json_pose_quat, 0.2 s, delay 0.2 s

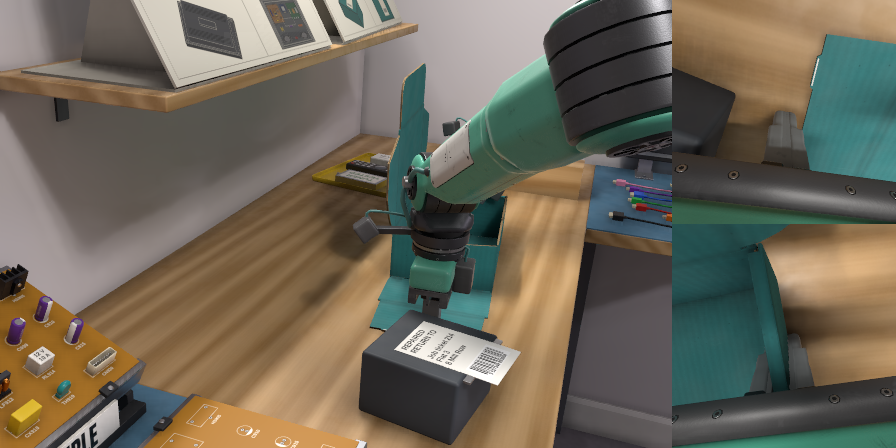R 551 -305 21, 40 -3 -92, -8 -100 0, 10. L 556 110 12, 0 0 -100, -8 -100 0, 0. Base. Camera 525 917 468, 18 -92 -36, -98 -21 5
{"right": {"position": [0.551, -0.305, 0.021], "rotation": [0.009, 0.978, -0.039, 0.205], "gripper": 0.010}, "left": {"position": [0.556, 0.110, 0.012], "rotation": [0.001, 0.999, -0.038, -0.001], "gripper": 0.000}, "base": [0.000, 0.000, 0.000]}

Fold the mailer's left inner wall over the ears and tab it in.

{"right": {"position": [0.553, -0.303, 0.002], "rotation": [0.013, 0.976, -0.041, 0.214], "gripper": 0.008}, "left": {"position": [0.558, 0.093, 0.014], "rotation": [0.001, 0.999, -0.034, -0.001]}}
